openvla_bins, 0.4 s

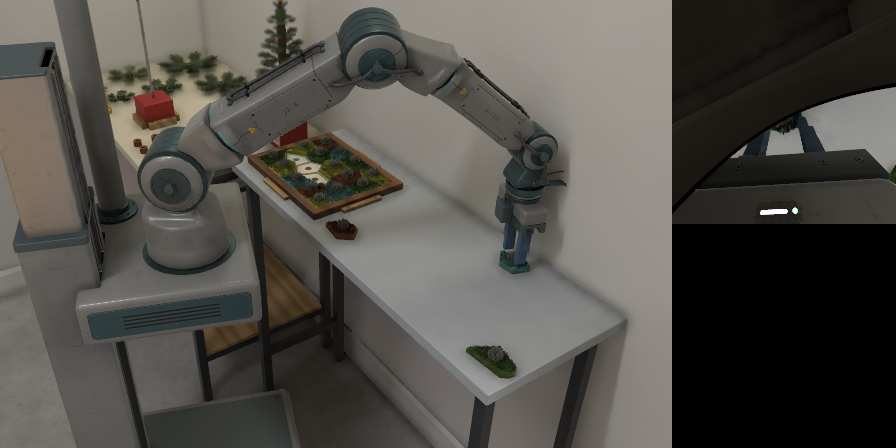R 340 50 1376, 0 84 55, 22 54 -81, 40. Camera 1621, -1 -83 -55

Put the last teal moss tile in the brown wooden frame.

128 132 130 128 128 128 42
